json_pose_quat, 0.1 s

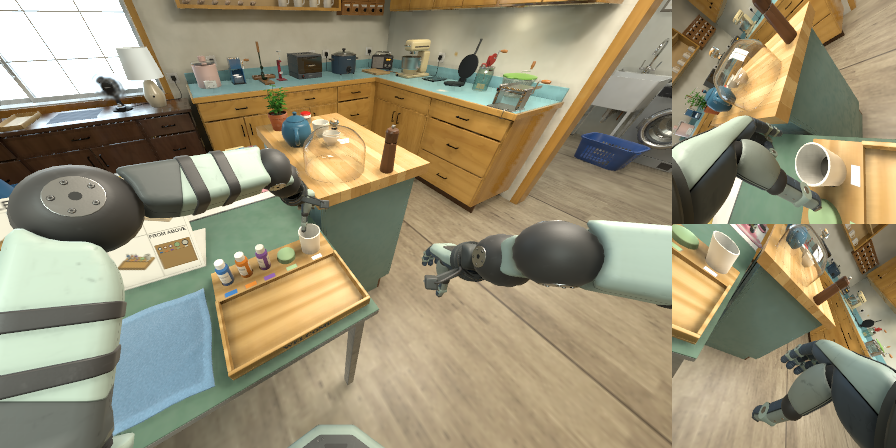R 425 -214 959, 0 -1 -100, 100 2 0, 66, tips 13 0 105, 18 79 106, 4 79 105, -11 79 102. L 624 77 961, 0 0 -100, -99 17 1, 61, tips 12 10 103, 13 -89 104, 5 -37 62, -8 -34 56. Base. Head 0 42. Camera 138 -1 1374, 74 0 -67, 0 -100 0
{"right": {"position": [0.425, -0.214, 0.959], "rotation": [0.005, 0.699, 0.715, -0.006], "gripper": 0.066, "thumb": [0.013, 0.000, 0.105], "index": [0.018, 0.079, 0.106], "middle": [0.004, 0.079, 0.105], "ring": [-0.011, 0.079, 0.102]}, "left": {"position": [0.624, 0.077, 0.961], "rotation": [0.001, 0.645, -0.764, -0.003], "gripper": 0.061, "thumb": [0.012, 0.010, 0.103], "index": [0.013, -0.089, 0.104], "middle": [0.005, -0.037, 0.062], "ring": [-0.008, -0.034, 0.056]}, "base": [0.000, 0.000, 0.000], "head": [0.000, 0.734]}

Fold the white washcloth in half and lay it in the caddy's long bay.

{"right": {"position": [0.426, -0.214, 0.959], "gripper": 0.061, "thumb": [0.013, -0.006, 0.105], "index": [0.015, 0.086, 0.106], "middle": [0.004, 0.049, 0.090], "ring": [-0.011, 0.055, 0.096]}, "left": {"index": [0.012, -0.089, 0.104], "middle": [0.005, -0.037, 0.063]}, "head": [0.002, 0.733]}
